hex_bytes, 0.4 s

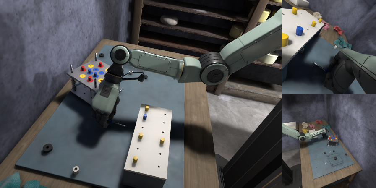R -60 581 483, 0 100 0, -38 0 -93, 0, tips 22 41 128, 25 67 130, 8 53 81, -13 48 73. Base. Camera 1493, 8 66 75, 99 -12 0

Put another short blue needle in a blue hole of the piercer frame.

81E8067637FF7F4894FFF8008008008087F18058008077EC8008077F3800800800
